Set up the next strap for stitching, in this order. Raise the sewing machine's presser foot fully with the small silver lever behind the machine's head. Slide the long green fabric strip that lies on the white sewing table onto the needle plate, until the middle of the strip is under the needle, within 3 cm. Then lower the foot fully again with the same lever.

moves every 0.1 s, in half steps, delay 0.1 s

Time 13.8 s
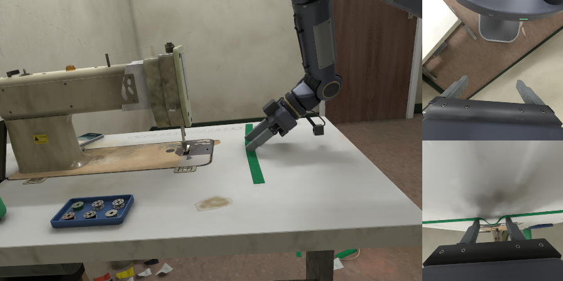C520 R515574435421562506493500400058e542469400 L569510279500600500567500426110e644431267

R487500500
R487500500501500498490
R487500500501498498490
R488500501500498500490
R488500501500500500490
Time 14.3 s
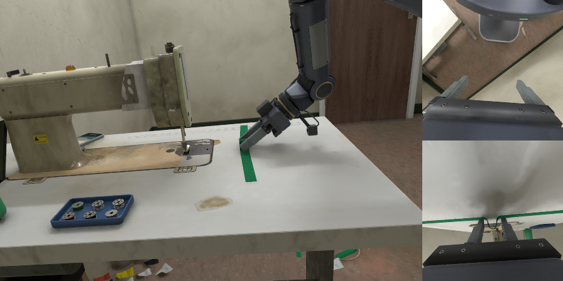C520 R511574435422562505493500400038e541469399 L569510279500600500567500426110e644431267

R487500500500500500490
R485500499500500500490
R487500500500500500490
R488500501500500500491
R487500500500498500491
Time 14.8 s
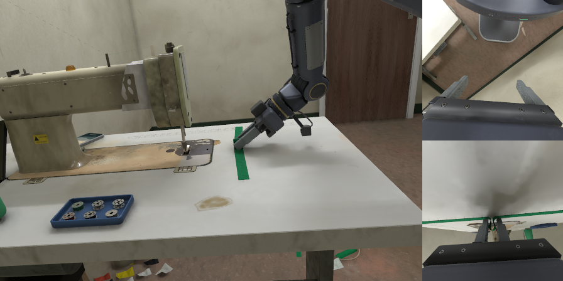C520 R507574435422562505494500400018e540469398 L569510279500600500567500426110e644431267

R487500500500498500491
R487500500
R488500501
R488500501500500500495
R487500500
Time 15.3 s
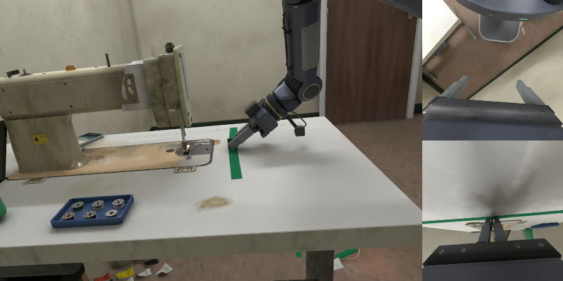C520 R503574436421562504495500400008e540469398 L569510279500600500567500426110e644431267

R485496499
R484490501
R481480502
R477470502
R466476502
